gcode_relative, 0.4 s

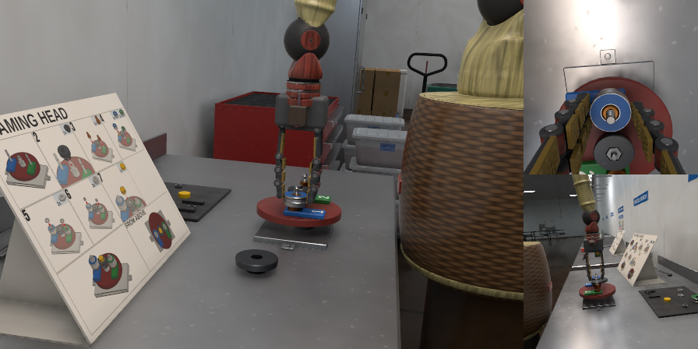R 397 117 101, 0 0 -100, 100 -4 0, 46. Camera 264 1150 373, 19 -95 -23, -98 -20 5

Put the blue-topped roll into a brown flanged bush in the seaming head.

G91 G1 X0.6 Y0.3 Z-0.3 A0.0 B0.0 C0.0 S60.2
